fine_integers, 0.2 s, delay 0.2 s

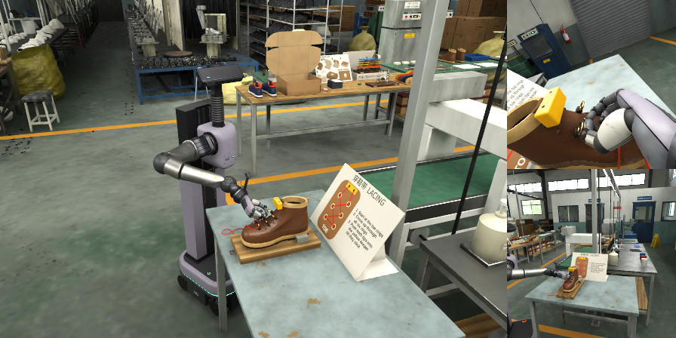R 608 -257 153, 65 64 -40, 62 -76 -21, 0, tips 14 33 90, 16 44 92, 6 37 57, -8 35 51. Base. Camera 1423 -1220 968, -61 66 -44, 74 68 -1
60768,-25722,15276,-21787,-6172,-12941,0,1378,3292,9031,1585,4385,9187,554,3693,5699,-827,3469,5073,0,0,0

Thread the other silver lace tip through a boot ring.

61270,-25692,17252,-21793,-5624,-12462,0,1522,3452,8905,1656,4065,9008,549,3702,5670,-824,3474,5029,-8,-5,0
